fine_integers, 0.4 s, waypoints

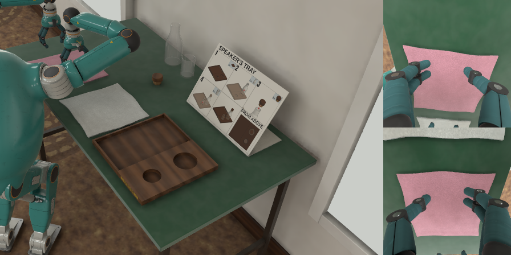R 396 -194 90, -1 0 -100, -71 70 1, 64, tips 0 -41 146, 12 40 147, -12 40 147. L 551 -31 90, -1 1 -100, 72 -69 -1, 64, tips 0 41 145, 12 -40 146, -12 -40 146. Base. Camera -1258 -844 1208, 77 4 -64, 13 -99 9
39602,-19374,8953,12155,-28917,-89,6380,0,-4105,14562,1152,3985,14662,-1151,3985,14662,55058,-3149,9002,-28826,-12278,65,6381,0,4111,14532,1151,-3979,14623,-1152,-3980,14623,0,0,0

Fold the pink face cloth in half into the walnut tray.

39016,-19502,4075,11766,-29068,-246,6395,0,-4040,14541,1151,4022,14665,-1151,4022,14665,55126,-3587,4419,-29023,-11765,48,6392,0,4055,14487,1151,-4001,14620,-1152,-4001,14620,3,1,-2
